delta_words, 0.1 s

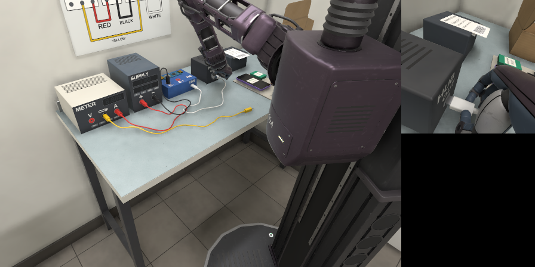R 83 512 1043, -26 91 33, 78 0 62, 4, tips 14 27 90, 15 50 92, 6 38 53, -9 36 47, -18 35 43. Base. Camera 1322, 1 62 78, 100 -2 0

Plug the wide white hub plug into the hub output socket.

R left 3 down 1 away 3 tipaway 0 close 4t505521488i504481486m500500500r500500500l500500500
